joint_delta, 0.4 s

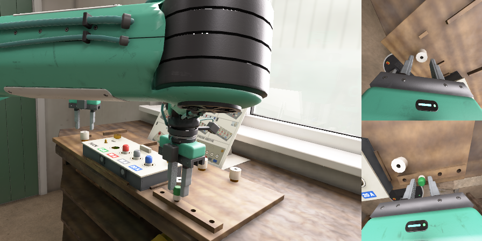R joints 106 67 -119 119 -92 75 -129, 482 -349 846, 0 0 -100, -1 -100 0, 33. L joints 99 51 -109 113 -89 77 -74, 529 246 860, -1 0 -100, 71 -70 -1, 45. Torso joints 558. Base. Camera 40 -778 1145, 69 69 -21, 71 -70 8

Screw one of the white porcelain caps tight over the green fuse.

R495500498500493493502500 B500500500
